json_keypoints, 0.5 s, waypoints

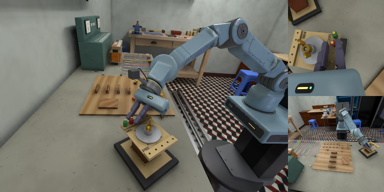R 799 303 118, 54 64 -55, 77 -64 1, 17. Base. Camera 810 618 377, -11 -85 -51, -99 7 9
{"arm": {"points": [734.4, 226.0, 183.7, 785.2, 314.4, 117.9, 813.3, 291.0, 118.1]}, "base": [0.0, 0.0, 0.000]}

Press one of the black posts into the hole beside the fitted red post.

{"arm": {"points": [723.7, 199.2, 201.5, 786.5, 282.6, 139.5, 811.4, 255.8, 139.5]}, "base": [0.0, -0.1, 0.000]}
